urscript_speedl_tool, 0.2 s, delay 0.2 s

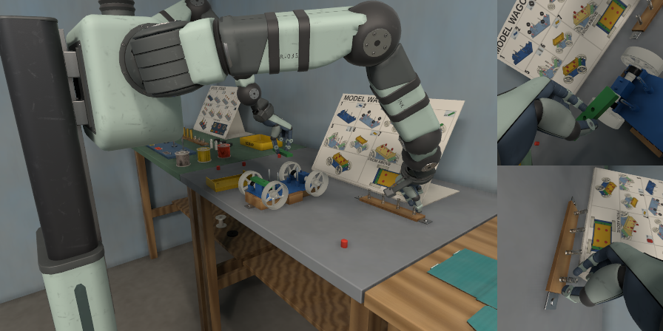R 390 341 753, 40 91 7, -5 -6 100, 11, tips 13 23 105, 13 56 106, 5 37 62, -9 33 55. L 93 250 1001, 0 100 0, -92 0 -39, 8, tips 13 -24 105, 13 -52 105, 6 -38 53, -9 -36 47. Base. Camera 374, -1 28 96, 100 4 0

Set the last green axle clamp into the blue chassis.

speedl(in_tool([0.000, 0.000, 0.000, 0.00, 0.00, 0.00]), a=5) # right
rq_move(221) # right
set_thumb([0.000, 0.000, 0.000]) # right
set_index([0.000, 0.000, 0.000]) # right
set_middle([0.000, 0.000, 0.000]) # right
set_ring([0.000, 0.000, 0.000]) # right
speedl(in_tool([0.070, -0.098, 0.093, 0.01, 0.04, -0.17]), a=5) # left
rq_move(255) # left
set_thumb([0.000, 0.000, 0.000]) # left
set_index([0.000, 0.000, 0.000]) # left
set_middle([0.000, 0.000, 0.000]) # left
set_ring([0.000, 0.000, 0.000]) # left
set_base([0.000, 0.000, 0.00])
